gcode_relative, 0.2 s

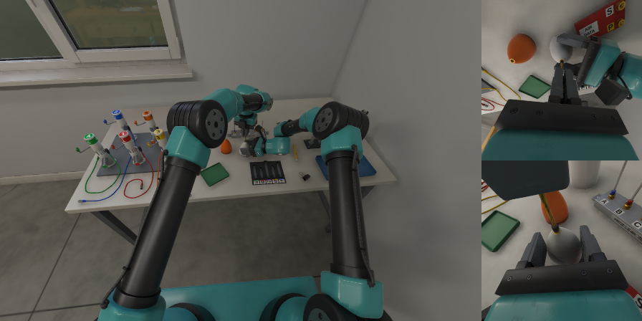R 746 -82 48, 40 85 -34, 91 -42 0, 58. L 747 -80 145, 0 -1 -100, -46 -89 1, 3. Camera 48 -6 739, 66 -5 -75, -7 -100 0

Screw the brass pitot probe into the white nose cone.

T1 G91 G1 X0.0 Y0.0 Z0.0 A0.0 B0.0 C0.0 S48.6
T2 G91 G1 X-0.1 Y-0.5 Z-0.9 A0.2 B0.0 C1.9 S12.9
